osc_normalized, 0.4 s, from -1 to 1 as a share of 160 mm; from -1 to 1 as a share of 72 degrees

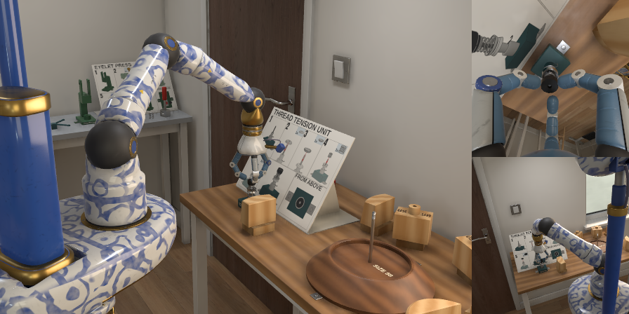R 599 -2 97, 1 0 -100, -96 27 -1, 30, tips 0 -23 132, 20 9 132, -19 15 133. Base. Camera -722 -927 719, 76 57 -32, 60 -80 0

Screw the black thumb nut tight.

[-0.144, 0.000, 0.301, -0.002, 0.000, -0.017, 0.30, 0.000, -0.025, 0.006, 0.028, 0.024, 0.012, -0.034, 0.001, 0.006, 0.000, 0.000, 0.000]
